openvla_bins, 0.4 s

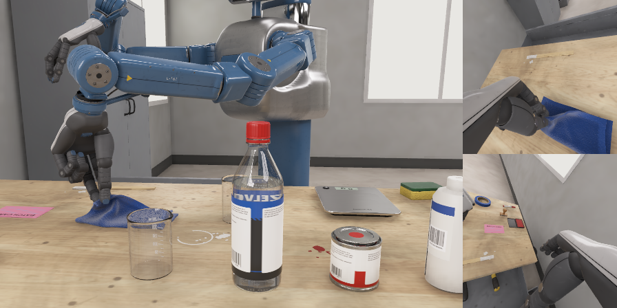R -489 -252 1232, 0 98 18, -77 12 -62, 136, tips 21 -15 175, 30 148 177, 6 149 178, -18 150 173, -40 147 146. L -287 91 837, 20 98 -5, 64 -17 -75, 0, tips 22 -55 178, 34 -71 178, 13 -74 178, -14 -61 80, -31 -59 73. Camera 1199, 0 -98 -18

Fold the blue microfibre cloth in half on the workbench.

128 128 128 128 128 128 255 128 128 128 128 128 128 128 128 128 128 128 128 128 128 128 127 128 131 127 131 128 0 128 128 128 128 128 128 128 128 128 128 128 128 128 128 128
